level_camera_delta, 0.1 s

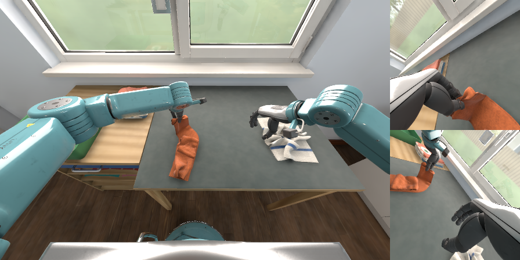R 239 379 301, 0 100 0, -38 0 93, 46, tips 15 16 125, 21 77 125, 4 78 125. L -81 447 424, 2 100 -2, 50 -3 -87, 1, tips 16 -33 125, 22 -49 125, 4 -48 126. Base. Head 0 52. Camera 1293, 0 78 62, 100 0 0

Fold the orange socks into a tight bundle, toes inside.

R500500500500500500501t500499500i500501500m500501500 L511489476504517502499t506454474i495530482m501516490 E501500
